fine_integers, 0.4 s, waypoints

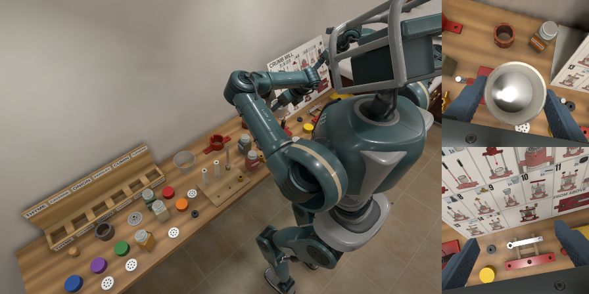R 424 -425 252, 42 -2 -91, -5 -100 0, 95. L 400 -128 206, 50 0 -87, 0 -100 0, 71. Base. Camera -95 575 905, 52 -39 -76, -64 -77 -4
42363,-42467,25169,30594,-768,6791,9549,40003,-12795,20630,-30352,-66,-8075,7101,0,0,0

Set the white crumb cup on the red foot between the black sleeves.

42362,-42458,25172,30593,-767,6791,9549,40067,-12516,11923,-30356,-67,-8083,6631,4,23,1
